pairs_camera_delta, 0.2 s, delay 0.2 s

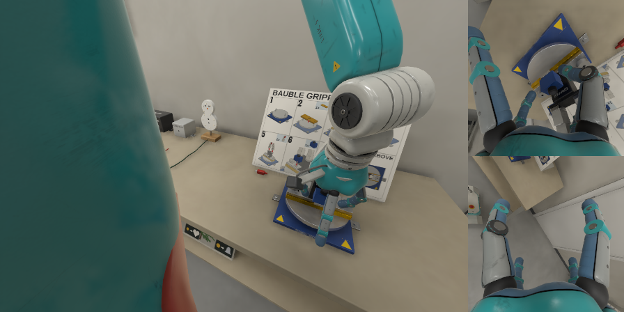R 406 101 -268, 24 16 96, 97 0 -24, 126, tips 0 -73 123, 72 0 123, 0 72 123, -72 0 123. L 191 88 332, 14 69 71, -89 -22 39, 54, tips 0 34 123, 96 0 109, 0 -34 123, -92 0 112. Base. Head 60 33. Camera 371, 0 -84 -54

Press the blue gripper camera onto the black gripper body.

R: position x=+0 y=+0 z=+0 ring ring_x=+0 ring_y=+0 ring_z=+0 | L: position x=-17 y=+0 z=-68 rotation rx=-1.8 ry=+0.9 rz=-0.7 grip=-1 thumb thumb_x=+0 thumb_y=+0 thumb_z=+0 index index_x=+0 index_y=+0 index_z=+0 middle middle_x=+0 middle_y=+1 middle_z=+0 ring ring_x=-4 ring_y=+0 ring_z=-4 | base forward=+0 left=+0 turn_left=+0.0 | head pan=-0.2 tilt=+0.0
